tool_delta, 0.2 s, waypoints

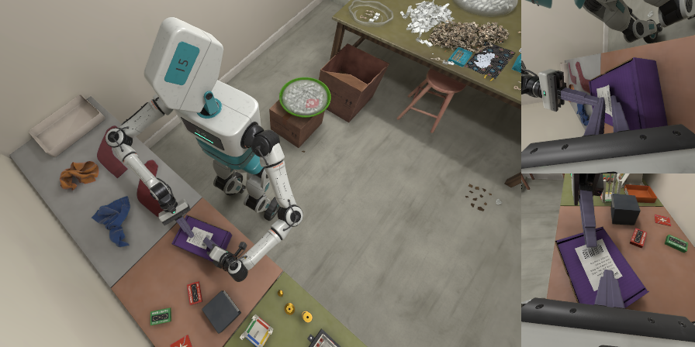R -412 1186 260, 35 76 -55, -84 -1 -54, 0. L -324 1176 224, -64 55 54, 53 82 -22, 14. Base. Camera 1280, -6 90 43, 100 7 0

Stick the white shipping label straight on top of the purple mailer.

R495499506501499500500 L502507490500500500500 B500500500
